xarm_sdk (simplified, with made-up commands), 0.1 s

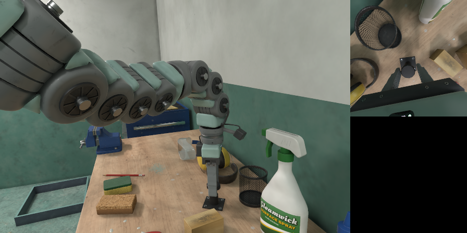R 500 418 61, 0 0 -100, -30 -96 0, 51. Base. Camera 379 -201 434, 3 97 -23, 100 -5 -7
arm.set_servo_cartesian([499.7, 418.4, 61.3, -180.0, -0.1, -17.2])
arm.set_gripper_position(391)
base.move(0.0, 0.0, 0.0)

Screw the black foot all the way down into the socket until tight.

arm.set_servo_cartesian([499.7, 418.4, 61.3, -180.0, -0.1, 10.8])
